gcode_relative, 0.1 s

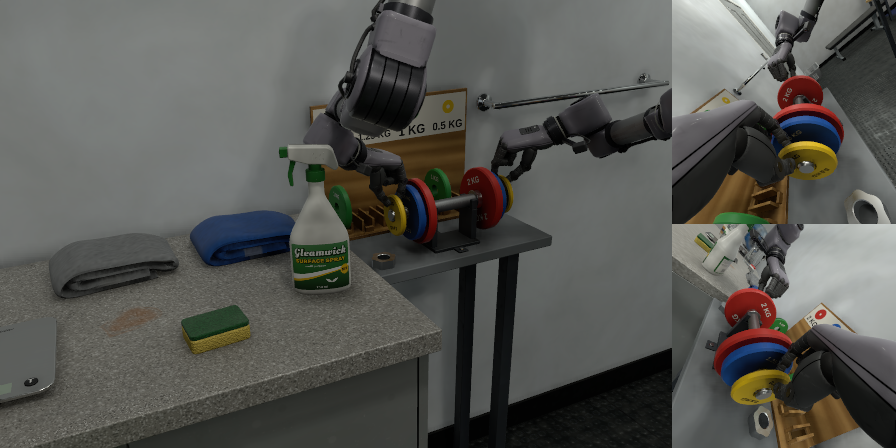R 356 -36 120, 28 29 -92, 25 90 36, 3, tips 14 34 123, 22 59 124, 5 45 63, -12 42 56, -28 40 51. L 314 235 119, 21 -23 -95, -37 88 -30, 3, tips 15 -35 123, 22 -60 125, 5 -45 63, -12 -43 55, -28 -40 51. Base. Camera -819 595 529, 91 -19 -36, -22 -97 -5

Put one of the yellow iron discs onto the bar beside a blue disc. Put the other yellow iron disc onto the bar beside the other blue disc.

T1 G91 G1 X-0.7 Y-0.3 Z6.3 A0.3 B0.9 C-1.0 S1.9
T2 G91 G1 X-0.1 Y0.1 Z6.9 A-0.1 B1.0 C2.0 S3.0
T2 M100 (index) 0.0 -1.1 -0.1
